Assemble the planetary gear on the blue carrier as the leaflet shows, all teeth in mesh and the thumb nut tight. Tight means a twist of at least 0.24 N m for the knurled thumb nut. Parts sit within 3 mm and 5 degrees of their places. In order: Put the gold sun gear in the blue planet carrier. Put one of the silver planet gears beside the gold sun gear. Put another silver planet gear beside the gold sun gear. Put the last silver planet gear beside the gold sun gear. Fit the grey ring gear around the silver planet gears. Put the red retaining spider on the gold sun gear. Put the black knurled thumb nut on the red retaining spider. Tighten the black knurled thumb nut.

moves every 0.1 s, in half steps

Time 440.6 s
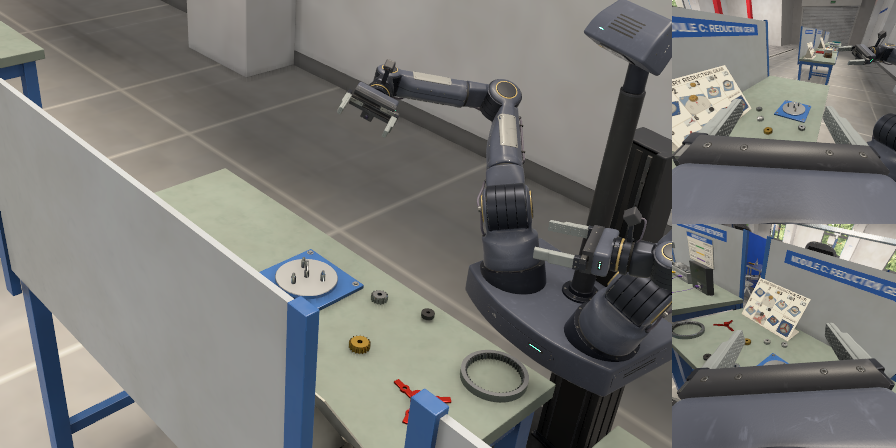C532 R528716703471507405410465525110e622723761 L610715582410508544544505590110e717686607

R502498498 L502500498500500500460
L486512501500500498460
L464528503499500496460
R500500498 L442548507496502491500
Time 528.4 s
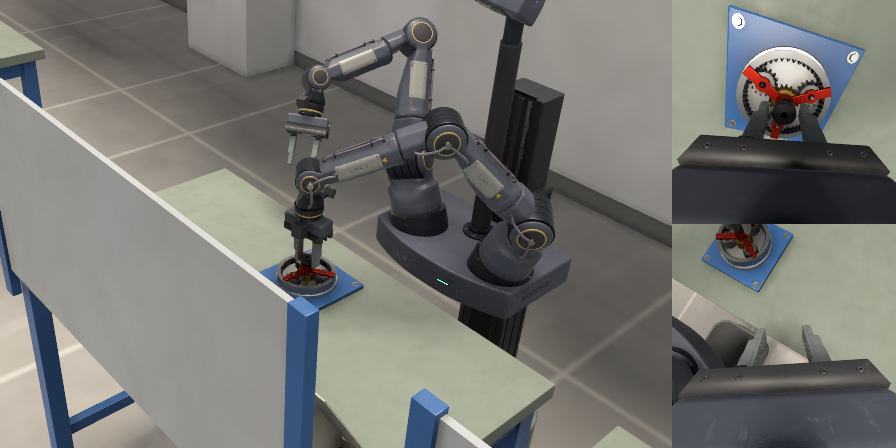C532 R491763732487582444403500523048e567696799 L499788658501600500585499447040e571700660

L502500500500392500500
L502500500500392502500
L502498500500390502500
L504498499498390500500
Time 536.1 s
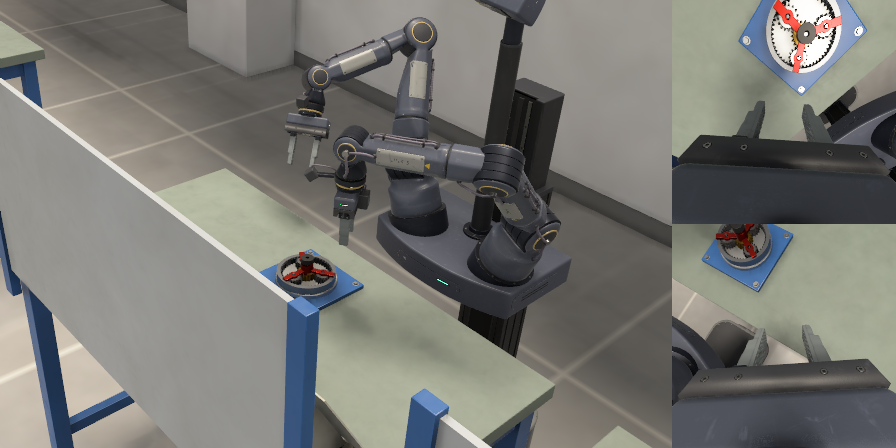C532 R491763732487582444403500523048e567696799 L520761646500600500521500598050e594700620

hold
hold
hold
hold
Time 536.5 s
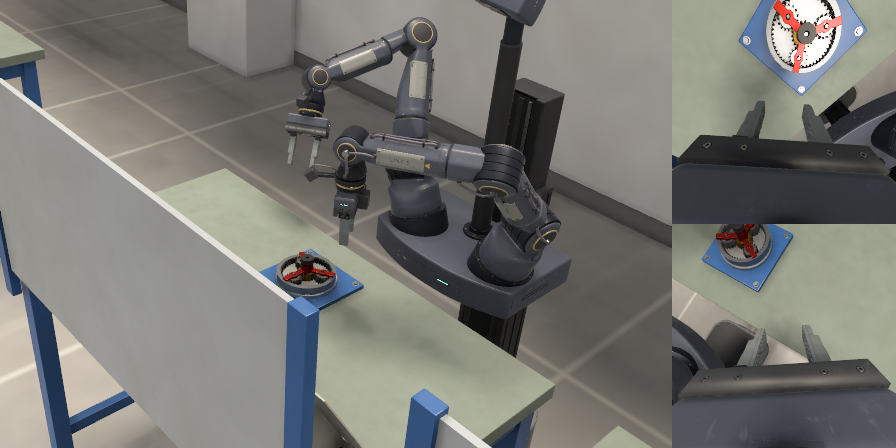C532 R491763732487582444403500523048e567696799 L520761646500600500521500598050e594700620

done
